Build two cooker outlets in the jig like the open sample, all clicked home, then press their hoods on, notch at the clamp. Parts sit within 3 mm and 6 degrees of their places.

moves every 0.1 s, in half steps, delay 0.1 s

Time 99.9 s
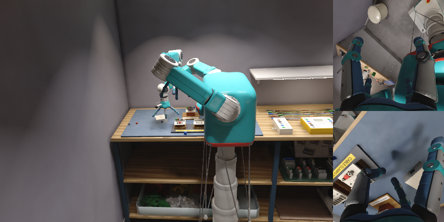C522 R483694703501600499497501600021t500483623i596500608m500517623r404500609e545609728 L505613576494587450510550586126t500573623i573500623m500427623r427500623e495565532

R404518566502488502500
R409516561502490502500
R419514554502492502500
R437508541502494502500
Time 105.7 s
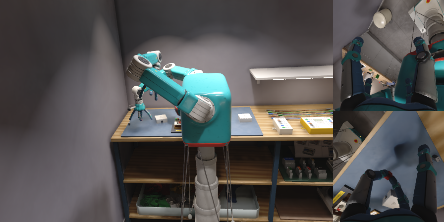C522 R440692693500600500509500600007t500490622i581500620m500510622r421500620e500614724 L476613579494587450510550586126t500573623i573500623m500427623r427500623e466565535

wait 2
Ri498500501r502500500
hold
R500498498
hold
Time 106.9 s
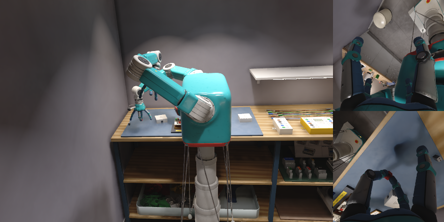C522 R440692692500600500510500599007t500490622i578500621m500510622r425500621e500614723 L476613579494587450510550586126t500573623i573500623m500427623r427500623e466565535

B478500500
B469500500
B460500500
B452500500
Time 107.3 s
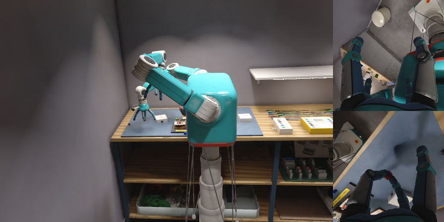C522 R449692691500600500510500599007t500490622i578500621m500510622r425500621e509614722 L485613578495587450510550586126t500573623i573500623m500427623r427500623e476565534

B446500500
B440500500
B436500500
B433500500
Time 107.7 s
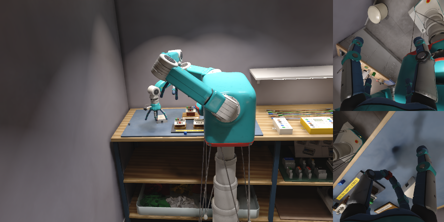C522 R472692688500600500510500599007t500490622i578500621m500510622r425500621e532614720 L508613576495587450510550586126t500573623i573500623m500427623r427500623e499565531

B430500500
B430500500
B432500500
B435500500
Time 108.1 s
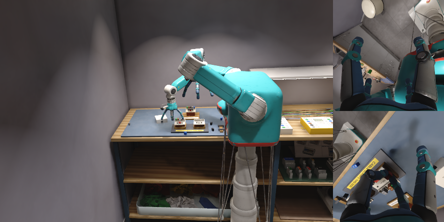C522 R501692685500600500510500599007t500490622i578500621m500510622r425500621e562614717 L538613573494587450510550586126t500573623i573500623m500427623r427500623e528565528

B439500500
B444500500
B450500500
B458500500
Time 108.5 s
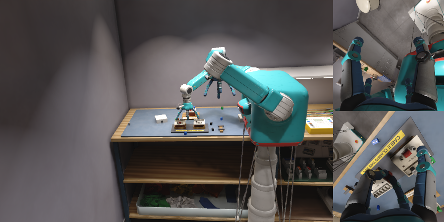C522 R528692682500600500510500599007t500490622i578500621m500510622r425500621e588614714 L564613570494587450510550586126t500573623i573500623m500427623r427500623e555565525

B466500500
B475500500
B485500500
hold
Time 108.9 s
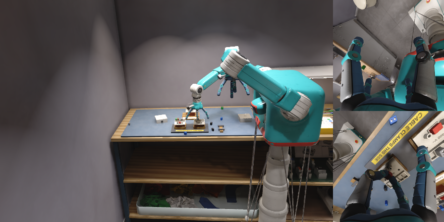C522 R543692681500600500510500599007t500490622i578500621m500510622r425500621e603614712 L580613568494587450510550586126t500573623i573500623m500427623r427500623e570565524

hold
hold
hold
hold
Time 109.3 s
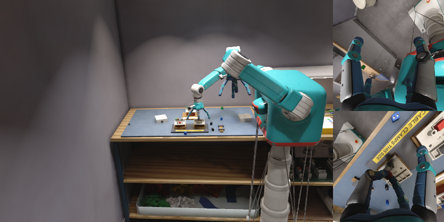C522 R544692681500600500510500599007t500490622i578500621m500510622r425500621e605614712 L580613568494587450510550586126t500573623i573500623m500427623r427500623e571565523

hold
hold
hold
R502510500500502500500
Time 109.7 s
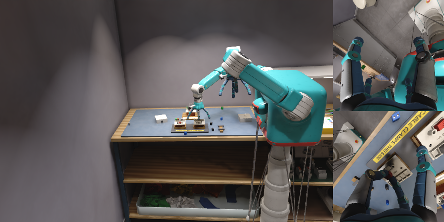C522 R544692681500600500510500599007t500490622i578500621m500510622r425500621e605614712 L580613568494587450510550586126t500573623i573500623m500427623r427500623e571565523

R504524501498504500500
R502528500
R500522500
R502516500
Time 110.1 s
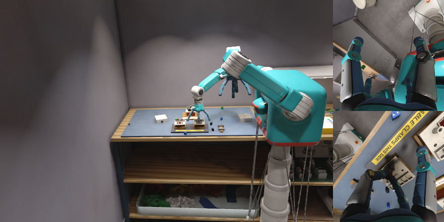C522 R544697681500600499512501599007t500490622i578500621m500510622r425500621e604616712 L580613568494587450510550586126t500573623i573500623m500427623r427500623e571565524

R502510500
hold
hold
hold
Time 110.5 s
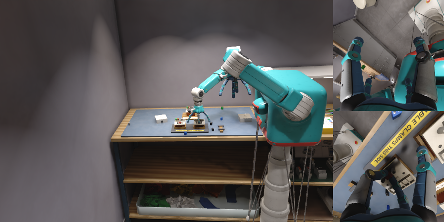C522 R544699681500600499512501599007t500490622i578500621m500510622r425500621e604618711 L581613568494587450510550586126t500573623i573500623m500427623r427500623e571565524

Rt500506497m500492496
R502500500t500500499m500500501
Rt500498500m500502500
Rt500497500m500503500
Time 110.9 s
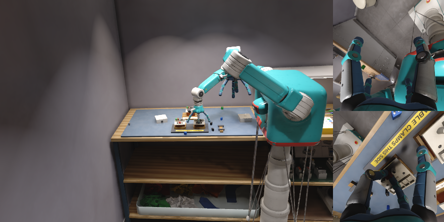C522 R544699681500600499512501599008t500489622i578500621m500511623r425500621e604618712 L581613568494587450510550586126t500573623i573500623m500427623r427500623e571565524

Rt500497500
Ri501500499m500502500r499500499
Ri508500495m500502500r491500496
R502492500500502500500t500499500i511500493m500502500r485500492
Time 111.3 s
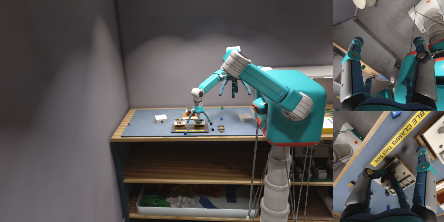C522 R544699681500600500512500599014t500486622i578500621m500513623r425500621e604618712 L580613568494587450510550586126t500573623i573500623m500427623r427500623e571565524

R510478500500508500500t500499501i511500493
R524466502500520500500t500495501i510500493m500505501r487500492
R550474505500548500500t500487501i508500494m500513501r491500494
R574488508500574500500t500483500i506500495m500518500r494500495
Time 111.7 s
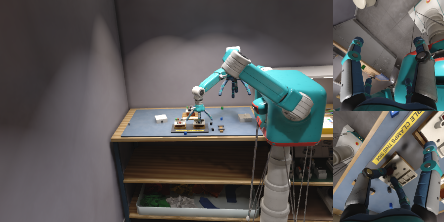C522 R547696681500600499519500598018t500484623i589500614m500515623r411500614e606616713 L580613568494587450510550586126t500573623i573500623m500427623r427500623e571565523

R580498507500588498500i504500497m500515500r497500497
R572502505500590498500
R568506506502592500500t500497500r497500497
R568506506502592500500r497500497
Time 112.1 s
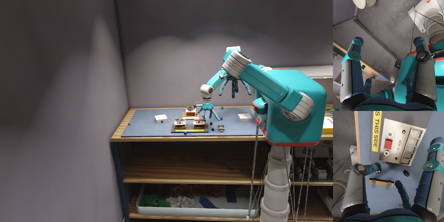C522 R562695682500600499572500570050t500468623i596500609m500532623r407500611e617612719 L581613568494587450510550586126t500573623i573500623m500427623r427500623e571565524

R572506505500590498500e544484514
R574506506500584498500e548480515
R564504506500566500500e541482510
R550502505500544500500e531488506
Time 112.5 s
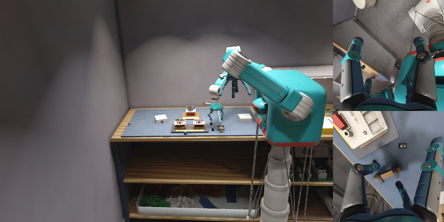C522 R577697683500600500599500511053t500467623i596500609m500533623r407500612e628609722 L580613568494587450510550586126t500573623i573500623m500427623r427500623e571565523

R528500503500522500500
hold
hold
hold
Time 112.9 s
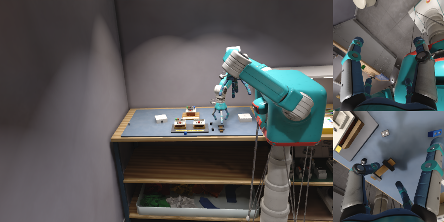C522 R584698684500600500600500491053t500467623i596500609m500533623r408500612e632607723 L581613568494587450510550586126t500573623i573500623m500427623r427500623e571565524

R502514498
R502532498
R502544500
R500544500500502500500
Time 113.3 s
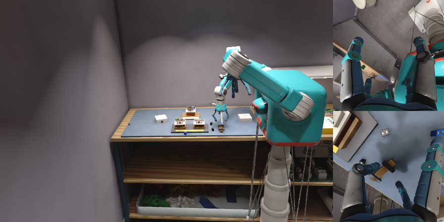C522 R584701684500600500600500491053t500467623i596500609m500533623r408500612e631609723 L581613568494587450510550586126t500573623i573500623m500427623r427500623e571565524

R500536498
R502524500t500505500m500496500
R502512500m500495500
Rt500505500m500495500
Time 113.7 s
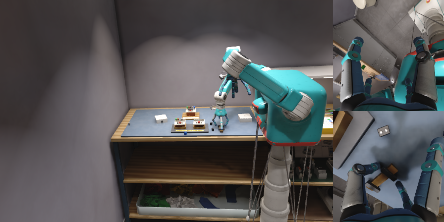C522 R584709684500600500599500490052t500468623i596500609m500533623r408500612e629614723 L580613568494587450510550586126t500573623i573500623m500427623r427500623e571565524

Rt500505500m500495500
Rt500505500m500495500
Rt500501500m500497500
Rt500516493i499500501m500477490r497500498
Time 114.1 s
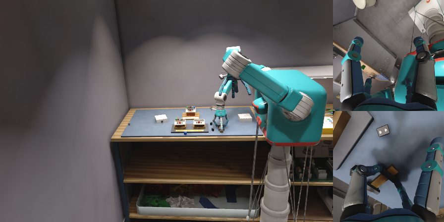C522 R584710684500600500599500490041t500473624i596500609m500528624r408500612e628615723 L580613568494587450510550586126t500573623i573500623m500427623r427500623e571565524

R502496500t500530482i497500503m500459472r499500500
R500480500t500538470i494500505m500451454r503500502
R496460499t500537472i493500505m500452456r506500505
R480440498t500537472i494500504r506500504
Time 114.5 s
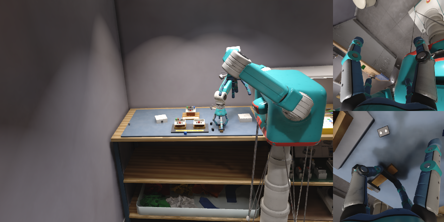C522 R584708684500600500599500490037t500476622i592500612m500526622r409500613e629614723 L580613568494587450510550586126t500573623i573500623m500427623r427500623e571565524

R458426494t500536473i495500504m500451455r503500502
R430434493i494500504r502500501
R410452491r505500503
R398468489e429510475
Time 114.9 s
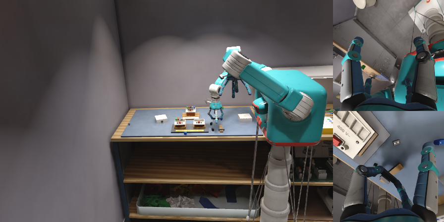C522 R572694683500600500599500490037t500476622i586500617m500526622r414500617e627609722 L581613568494587450510550586126t500573623i573500623m500427623r427500623e571565524

R397480487t500536474i496500502r505500503
R405490488i496500502r504500502
R418498491i496500502
R446508494i496500502r503500501
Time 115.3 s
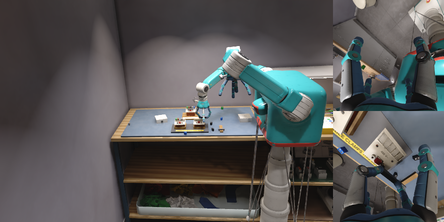C522 R551691681500600500599500490037t500476622i581500620m500526622r420500620e611612716 L580613568494587450510550586126t500573623i573500623m500427623r427500623e571565523

R470512497
R488508498i497500501r503500501
R498502500
hold
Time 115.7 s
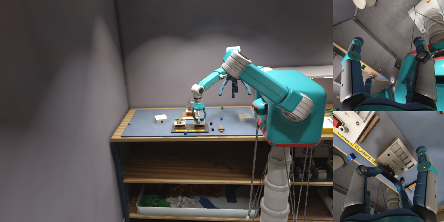C522 R545693680500600500599500490037t500476622i577500621m500526622r423500621e605616712 L580613568494587450510550586126t500573623i573500623m500427623r427500623e571565523

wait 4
R504496501
hold
hold
hold
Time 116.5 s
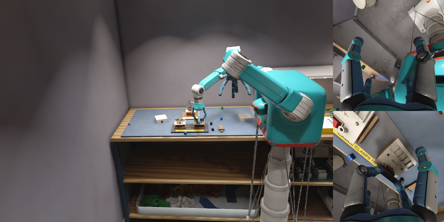C522 R545693681500600500599500490037t500476622i576500621m500526622r424500621e605616713 L580613568494587450510550586126t500573623i573500623m500427623r427500623e571565523

R500502500498504498500
R498506502497506495500
R498510502
R500512500
R502512500
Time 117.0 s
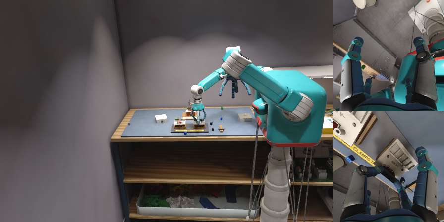C522 R544695681502600498599498487037t500476622i576500621m500526622r424500621e604617712 L580613568494587450510550586126t500573623i573500623m500427623r427500623e571565523

R502510500
hold
hold
hold
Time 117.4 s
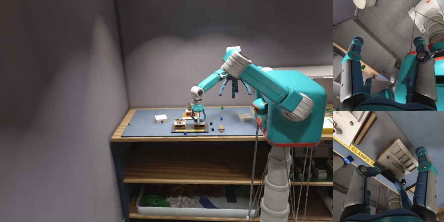C522 R544697681502600498599498487037t500477622i576500621m500526622r424500621e604618712 L581613568494587450510550586126t500573623i573500623m500427623r427500623e571565523

R504510503
R504518503
R506526503
R506530503
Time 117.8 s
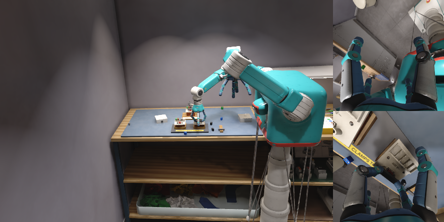C522 R544697681501600498599498487036t500477622i576500621m500527622r424500621e604618712 L581613568494587450510550586126t500573623i573500623m500427623r427500623e571565523

R506530503t500535474i499500501m500451457r501500501
R506526503
R506512501
R504500501
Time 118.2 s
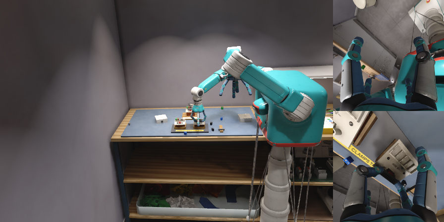C522 R544698681501600499599499487036t500477621i576500622m500527622r424500622e604619712 L581613568494587450510550586126t500573623i573500623m500427623r427500623e571565523

R502494500
R504492501
R504492501
hold
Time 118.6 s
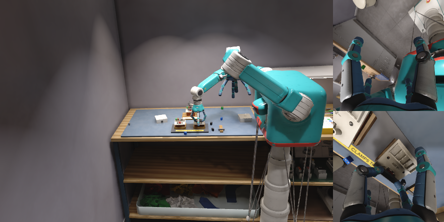C522 R544697681502600498599498487036t500477621i575500622m500527622r425500622e604618712 L580613568494587450510550586126t500573623i573500623m500427623r427500623e571566523

hold
hold
R500498500t500520490m500468484
R500500500t500499500m500499500
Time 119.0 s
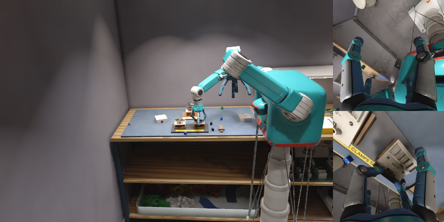C522 R545697681502600498599498487037t500477621i575500622m500527622r425500622e604618712 L580613568494587450510550586126t500573623i573500623m500427623r427500623e571565523

Rt500498500m500501500
Rt500498500m500502500
Rt500498500m500502500
hold
R502498498
R502496498i503500499r497500499
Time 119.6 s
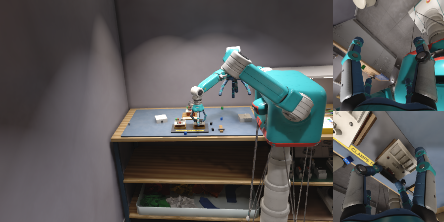C522 R544697681502600499599498487044t500473622i575500622m500531623r425500622e604618712 L580613568494587450510550586126t500573623i573500623m500427623r427500623e571565523

R504478499t500498501i512500494r489500494
R515460497t500496501i512500493m500502500r488500493
R549462487t500496501i512500492r488500492
R588480476502498500500t500496501i507500494m500502500r491500493
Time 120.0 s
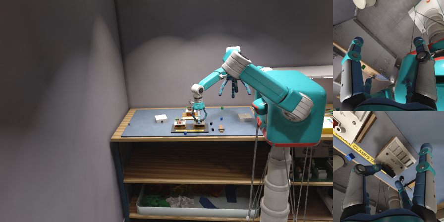C522 R547692680502600498599498487048t500470622i586500617m500531623r415500617e605616713 L580613568494587450510550586126t500573623i573500623m500427623r427500623e571565523

R609502469i507500495r492500494e552478528
R614518466500498502500r493500495e549486523
R605524469500496502500t500499500
R595524473
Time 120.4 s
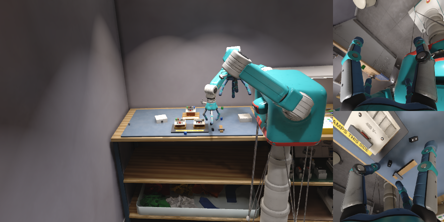C522 R569694673500600500599499489052t500468623i591500613m500533623r405500610e616611718 L581613568494587450510550586126t500573623i573500623m500427623r427500623e571565524

R571518479i503500497r499500499
R548510484i503500497
R524504492i503500497
hold
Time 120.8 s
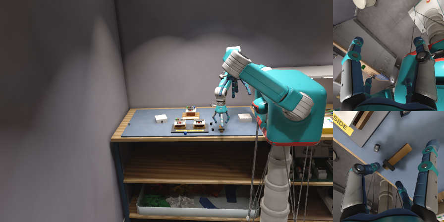C522 R583697669500600500599500490052t500467623i591500613m500533623r405500610e622612721 L581613568494587450510550586126t500573623i573500623m500427623r427500623e571565524

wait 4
R500498500
hold
hold
hold
R500514500
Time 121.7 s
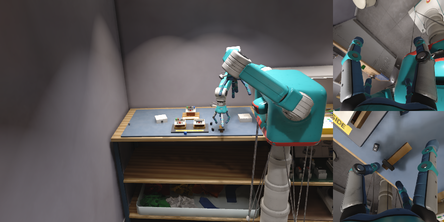C522 R583698669501600500599499490053t500467623i591500613m500533623r405500610e622613721 L580613568494587450510550586126t500573623i573500623m500427623r427500623e571565524

R498532500
R500542500
R502544500
R502536498
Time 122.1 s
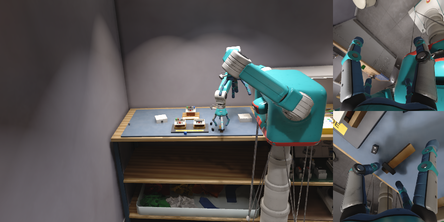C522 R582704669501600500599499490053t500467623i591500613m500533623r405500610e621616720 L580613568494587450510550586126t500573623i573500623m500427623r427500623e571565524

R502524498t500504500i505500496m500495500
R502512500t500505500m500494500
R500504500t500505500
Rt500505500m500494500
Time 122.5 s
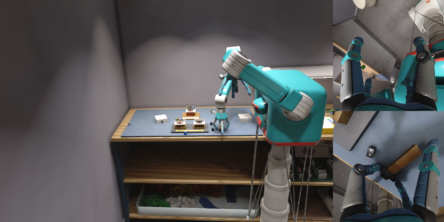C522 R582710669501600500599499490047t500470623i594500611m500530623r405500610e619620719 L580613568494587450510550586126t500573623i573500623m500427623r427500623e571565524

Rt500505500m500494500
Rt500507497m500489496r499500499
Rt500523488i498500502m500467481r501500501
R502494500t500535476i495500504m500454461r504500503
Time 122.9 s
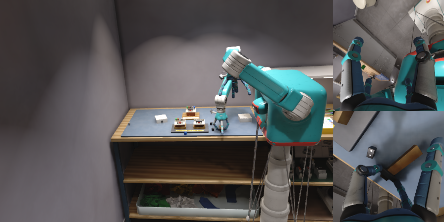C522 R582710669501600500599499490040t500473623i596500609m500526624r405500610e619621719 L580613568494587450510550586126t500573623i573500623m500427623r427500623e571565524

R502476500t500538472i493500506m500452454r506500505
R496452501m500452455r506500505e504468503
R479424504i495500504r505500504e502452500 Le500502500
R455410510500498500500t500536474i495500504r505500503
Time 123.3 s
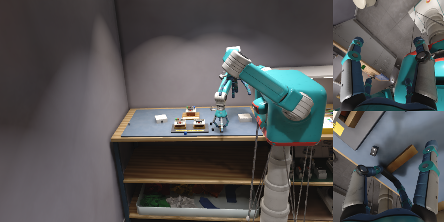C522 R581703669501600500599499490037t500475622i590500614m500525622r411500614e620617720 L581613568494587450510550586126t500573623i573500623m500427623r427500623e571565524

R422426514
R397452520
R382476521i498500501r505500503
R378488522502498500500
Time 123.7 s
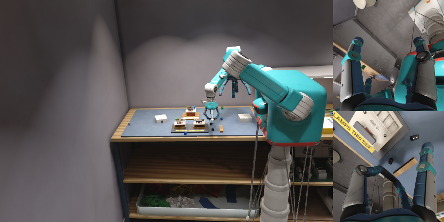C522 R563690673501600499600499491037t500475622i586500617m500525622r415500617e616611718 L581613568494587450510550586126t500573623i573500623m500427623r427500623e571565524

R378494522502498502500r506500503
R380496523i497500502e429518452
R378496524
R380498525i496500502r503500502
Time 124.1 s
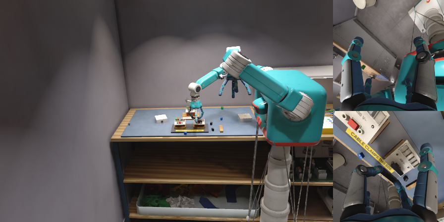C522 R536689678501600500600499492037t500475622i584500618m500525622r421500620e601615710 L581613568494587450510550586126t500573623i573500623m500427623r427500623e571565524

R392504523i499500501r503500501
R405506521
R430512516502500502500i499500500
R457520510i502500499
